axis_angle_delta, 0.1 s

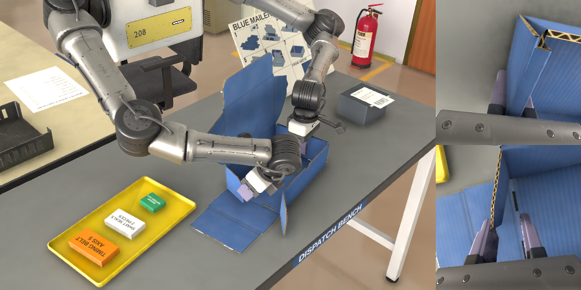R 498 -28 872, -51 -11 -85, -21 98 0, 34. L 440 223 852, 0 0 -100, 25 -97 0, 8. Base. Camera 1162 -639 1648, -65 50 -58, 62 78 -2

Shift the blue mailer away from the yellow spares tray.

right position: 1.8 0.0 3.1; rotation: 0.69 -0.17 0.70 0.3
left position: 0.0 0.0 -0.1; rotation: -0.90 -0.19 -0.38 0.1; gripper: 0.0
base: 0.0 0.0 0.0
